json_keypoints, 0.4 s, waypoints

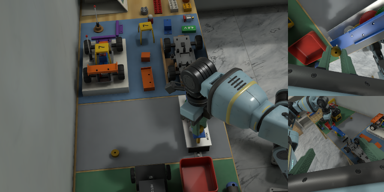R 409 -38 1157, 15 87 -48, 97 -22 -10, 110. L 432 429 893, -6 4 -100, -46 -89 -1, 24. Base. Camera 373 1171 1887, 18 -63 -75, -97 -23 -5
{"right": {"points": [391.1, -141.8, 1214.5, 345.6, -23.8, 1163.4, 471.8, -52.2, 1150.6]}, "left": {"points": [439.6, 424.0, 1012.9, 422.0, 409.5, 893.1, 442.2, 448.2, 893.4]}, "base": [0.0, 0.0, 0.000]}

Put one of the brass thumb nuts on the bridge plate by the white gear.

{"left": {"points": [439.5, 422.0, 1007.0, 425.1, 413.5, 887.2, 439.0, 440.2, 887.4]}}
